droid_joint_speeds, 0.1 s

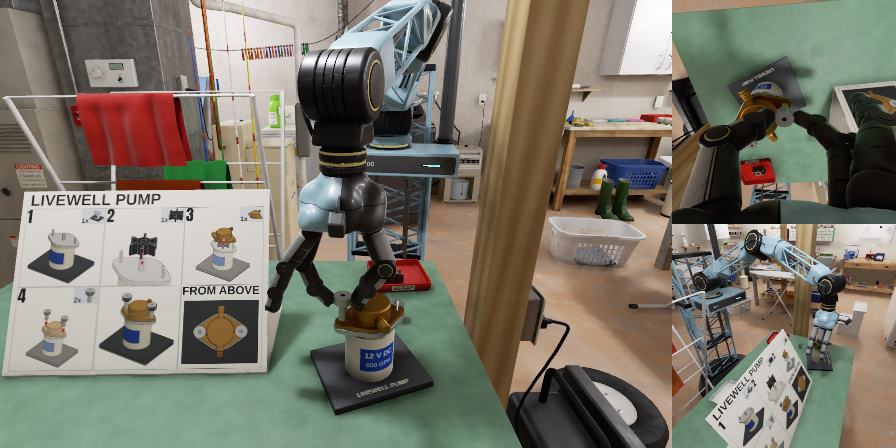R joints -12 60 -29 55 27 71 74, 947 -8 1035, 1 0 -100, 5 -100 0, 22, tips 0 -23 175, 30 95 177, 0 22 178, -30 105 172. Torso joints 565. Base. Camera 1400 73 1316, -92 -18 -36, -19 98 -1

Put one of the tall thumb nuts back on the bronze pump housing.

[-0.01, 0.00, -0.01, 0.00, 0.01, 0.00, 0.06, 0.85, 0.000, 0.000, 0.000, 0.000, 0.000, 0.000, 0.000, 0.013, 0.001, 0.000, 0.000, 0.000, 0.000, 0.000, 0.000, 0.00]
